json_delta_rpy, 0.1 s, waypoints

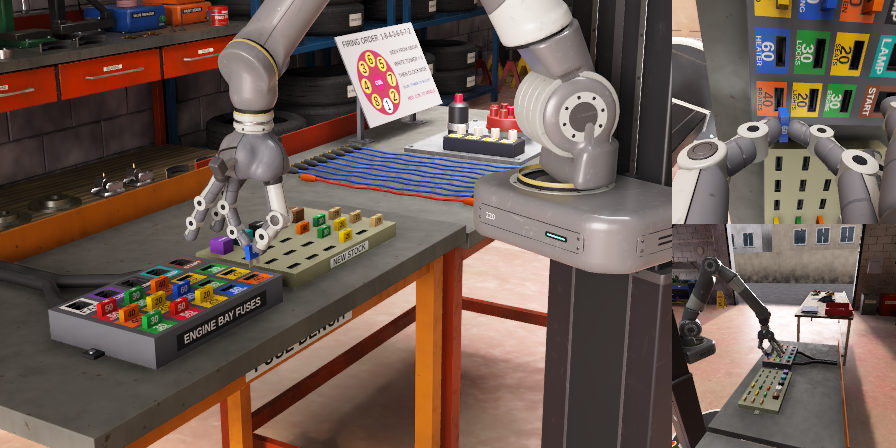R 380 -339 78, 2 -6 -100, 37 -93 6, 4, tips 0 -14 175, 30 100 175, 0 13 177, -30 96 176. Base. Camera 1146 989 563, -55 -79 -29, -82 58 -2

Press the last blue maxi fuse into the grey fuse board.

{"arm": {"position": {"x": 25.0, "y": 10.6, "z": -0.2}, "rotation": {"roll": -0.5, "pitch": -0.6, "yaw": 0.0}, "grip": 0.00, "thumb": {"thumb_x": 0.0, "thumb_y": 10.6, "thumb_z": -4.7}, "index": {"index_x": 0.0, "index_y": -0.2, "index_z": 0.1}, "middle": {"middle_x": 0.0, "middle_y": -16.7, "middle_z": -6.9}, "ring": {"ring_x": 0.0, "ring_y": -0.4, "ring_z": 0.2}}}
